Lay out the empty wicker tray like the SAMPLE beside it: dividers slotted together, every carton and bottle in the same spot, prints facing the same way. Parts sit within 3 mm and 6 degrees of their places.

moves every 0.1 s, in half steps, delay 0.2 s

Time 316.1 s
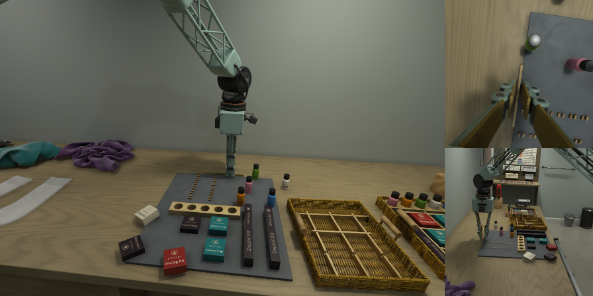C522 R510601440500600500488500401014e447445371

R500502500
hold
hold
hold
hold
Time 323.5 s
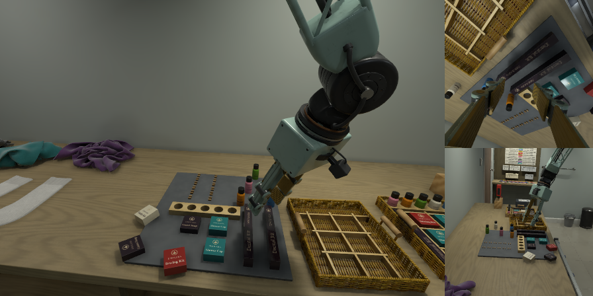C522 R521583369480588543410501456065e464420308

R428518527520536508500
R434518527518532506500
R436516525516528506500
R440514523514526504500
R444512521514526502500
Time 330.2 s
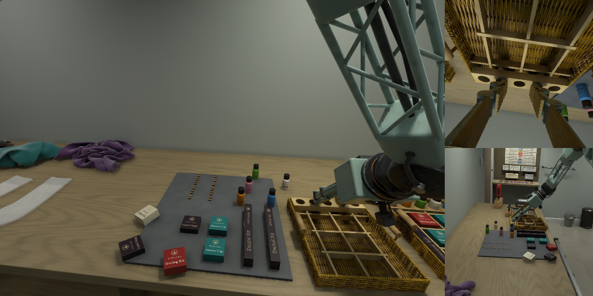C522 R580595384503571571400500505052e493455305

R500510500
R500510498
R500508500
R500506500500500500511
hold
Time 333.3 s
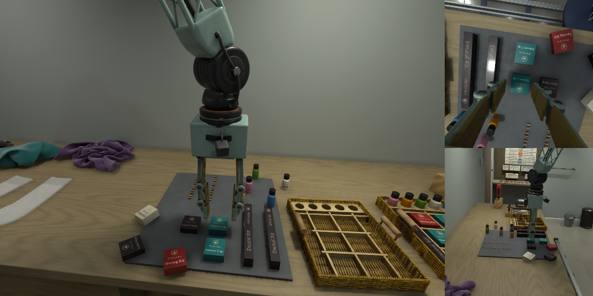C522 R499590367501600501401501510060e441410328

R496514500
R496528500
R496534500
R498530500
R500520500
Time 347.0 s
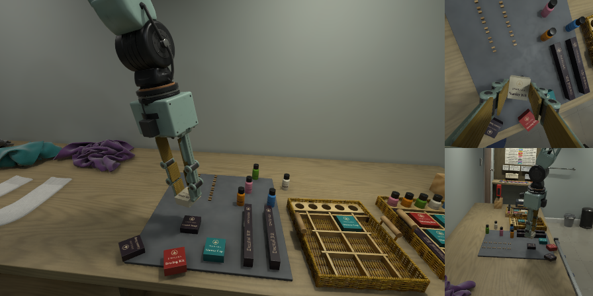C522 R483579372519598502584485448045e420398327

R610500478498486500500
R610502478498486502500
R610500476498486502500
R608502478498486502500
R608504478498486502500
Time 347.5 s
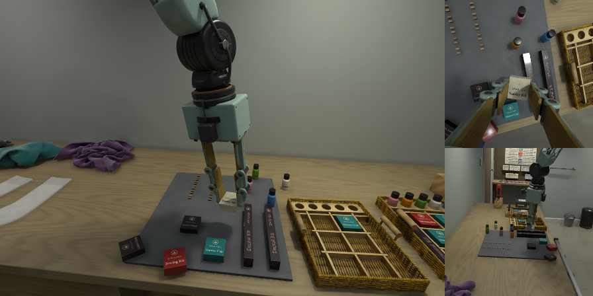C522 R514579366515599504591488461045e437405322

R606502478498486504500
R606502478498486502500
R608502478498486502500
R608502478498486502500
R608502480498486502500
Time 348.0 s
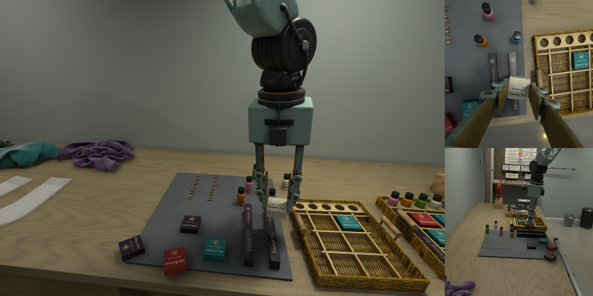C522 R540579361509600504596493473045e456417319

R606506480498486502500
R604518480498486502500
R602532478496486502500
R596548483496488500500
R588554483498488500500
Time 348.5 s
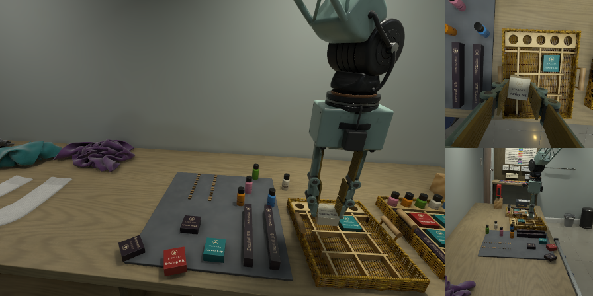C522 R568581356502600502599499486045e475436318

R570548487498490498500
R548534491
R524518496500498496500
R508506498500498496500
hold
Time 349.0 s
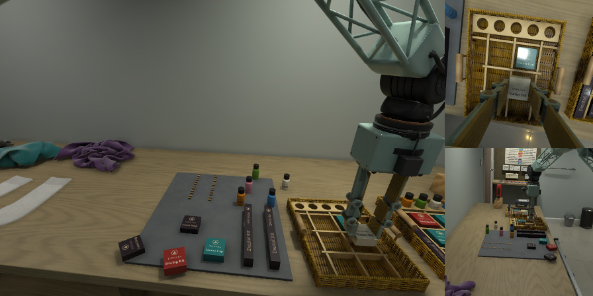C522 R587592352499600500600501495045e488453318

hold
hold
R500502500
R500504500
R500512502
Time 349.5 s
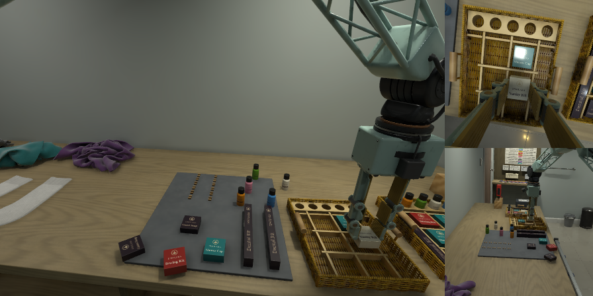C522 R587592352500600500600500495045e488453318

R502520504
R502524504
R500520500
R500512500
R500506500
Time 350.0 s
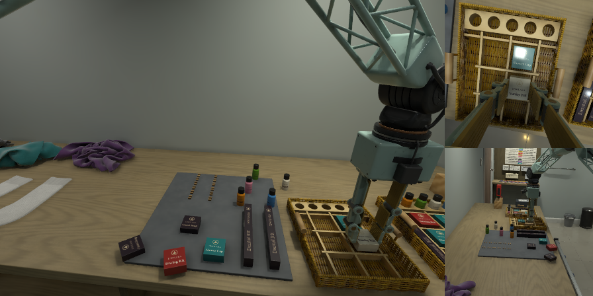C522 R587596353500600500600500495045e489455319

hold
R500500500500500500510
R500500500500500500507
hold
hold
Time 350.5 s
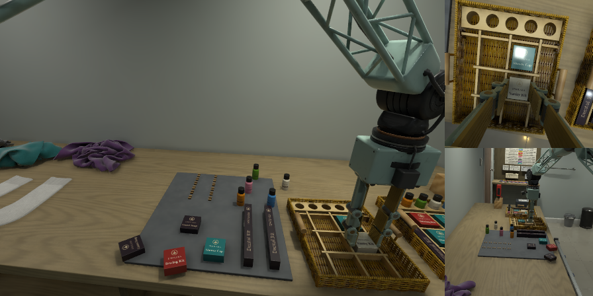C522 R587598353500600500600500495045e489456319

hold
hold
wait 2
R498482500
R490462502500500500509
R466440505500502500500
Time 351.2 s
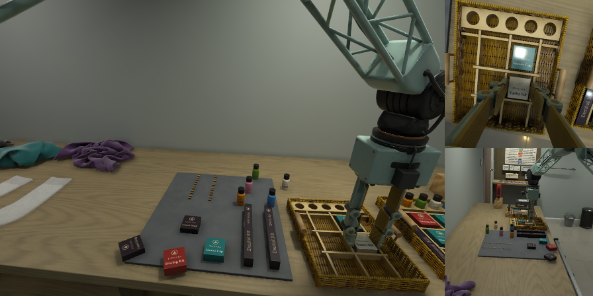C522 R587598353500600500600500495052e489455318

R440434509
R414446513
R398470518
R390492520498502502500
R388498518
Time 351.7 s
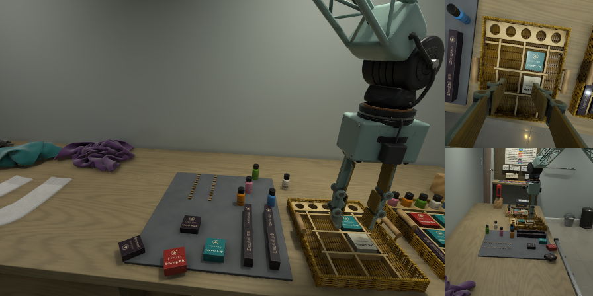C522 R572584355501600501600499494061e475436319

R386500518
R388500518500502506500
R388498518
R388500518
R388504518
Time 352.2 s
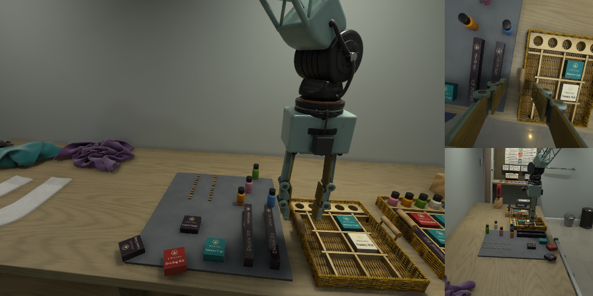C522 R543583359502600501600498492061e458420321

R388506518498502504500
R390512518
R388516518500502506500
R392524518500502506500
R392526518
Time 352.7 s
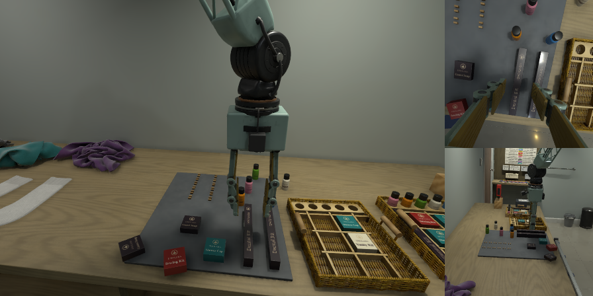C522 R513585364502600500600498491061e443410325

R394526518500502504500
R398520516
R422514511
R450508507
R476504504
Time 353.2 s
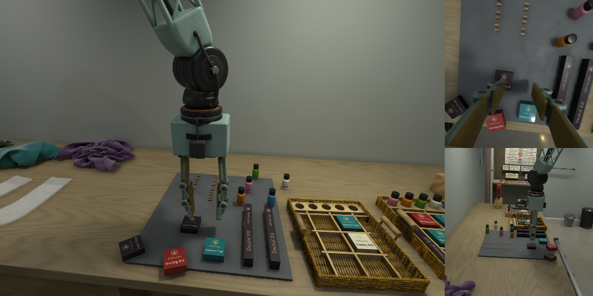C522 R483591368502600500599498489061e433406331

hold
R500502500
hold
R500502500
R500512502500502502500
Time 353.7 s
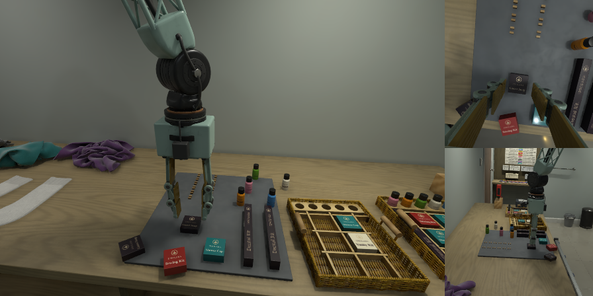C522 R480592369501600500599499489061e432406331

R500524504
R500530504
R498526500
R500518500
R502510500
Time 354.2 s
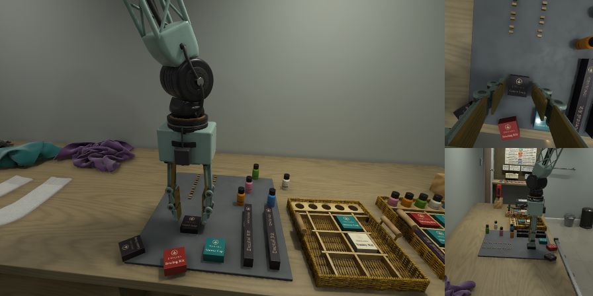C522 R480597369499600500599501489061e436409334

hold
hold
hold
R498500500500500500479
hold
R500500500
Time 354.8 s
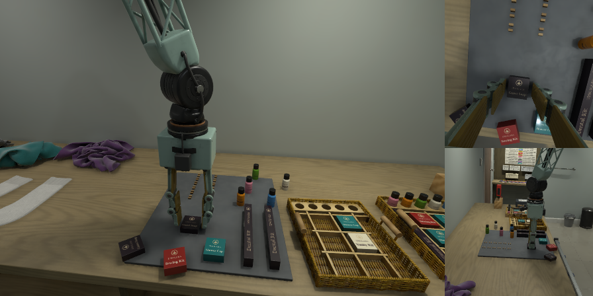C522 R480599369499600500599501489061e436410335

hold
hold
hold
hold
R500500500500500500492
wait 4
R502486500
R506470498
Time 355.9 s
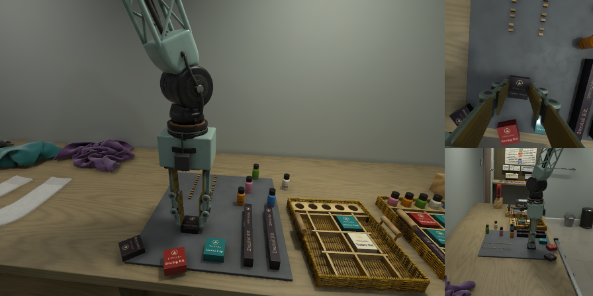C522 R480599369499600500599501489046e436410335

R524444492
R548428485
R574430475
R592448471500498500500
R604474466
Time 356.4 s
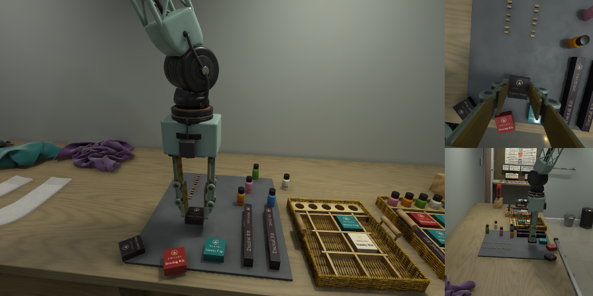C522 R489584366500600501599500489046e433404326

R608490466498498498500
R612502466
R611502464498498496500
R609502464
R609502464
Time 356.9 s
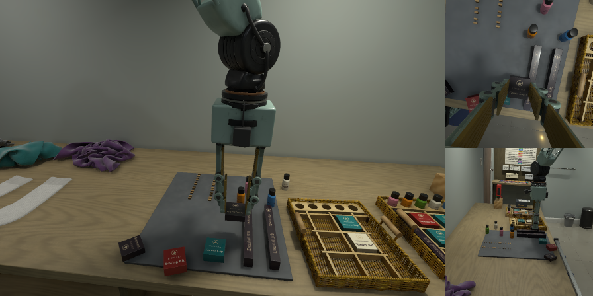C522 R518580357498600500600502491046e447411319

R609502464500498496500
R609502464
R611504464500498494500
R609504464
R610502466498498494500
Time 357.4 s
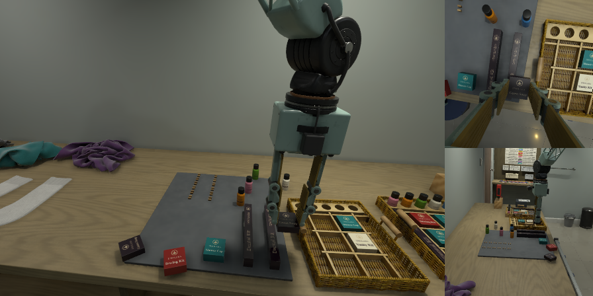C522 R544580349497600501600503492046e463421314

R609504464
R609510464500498496500
R608520466
R594540471
R576558477500498494500
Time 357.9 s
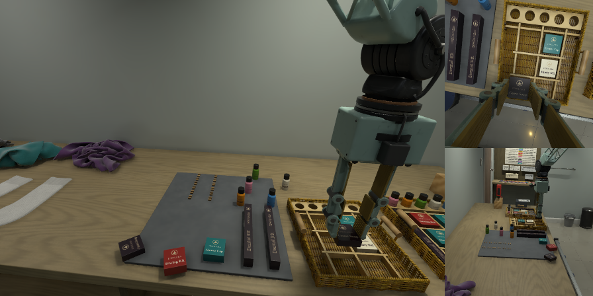C522 R575581339498600500600502494046e479437309

R546556485
R520540494
R504520498
hold
hold
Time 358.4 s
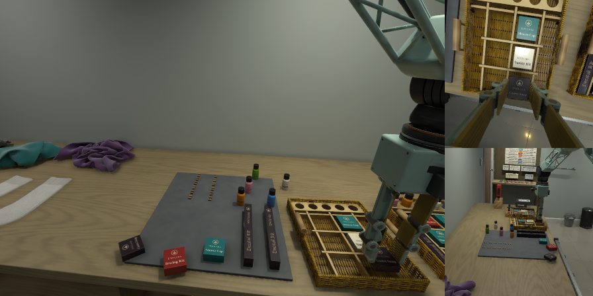C522 R586592336499600501600501495046e488448308

hold
hold
R500508502
R500516502
R500522502
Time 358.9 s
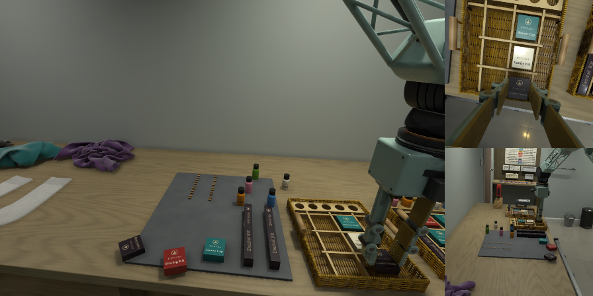C522 R586593336500600500600500495046e488448308

R500520500
R500514500
R500508500
hold
R500502500500500500510
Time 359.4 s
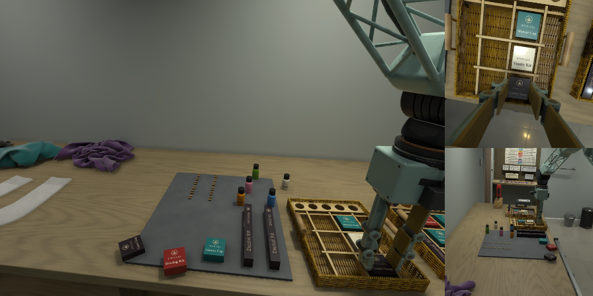C522 R586597336500600500600500495046e489450309

R500500500500500502506
hold
hold
hold
hold
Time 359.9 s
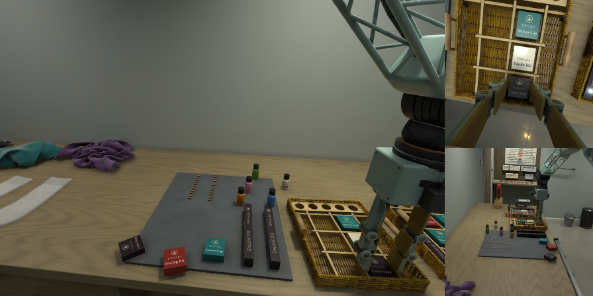C522 R586598336499600500600501495052e489451309

R494488500
R484476500500500498509
R456458501500498498500
R426454501498494500500
R404462503498492502500
R394480506500492502500
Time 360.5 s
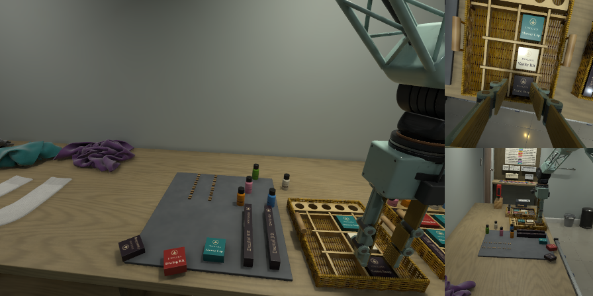C522 R577590336501600500600499497061e482440309

R388494506500492504500
R384496504500492504500
R386500504498492504500
R386500504498492504500
R386500506498492506500
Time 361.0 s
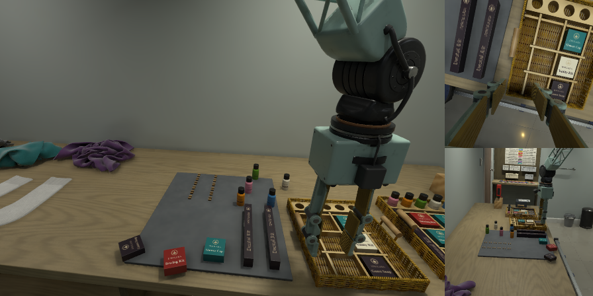C522 R551588337502600501600498504061e465422309

R386500504500492506500
R386502504500490506500
R386502504500490506500
R388504504498492506500
R388506506498492506500
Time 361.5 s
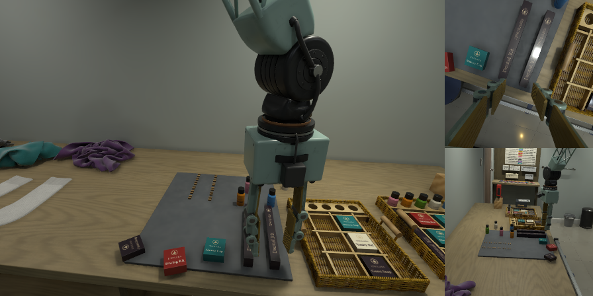C522 R520588338502600501599498512061e449409310

R386510506500492506500
R388510504500492504500
R390508504500492504500
R396506504500492506500
R420506501500494506500
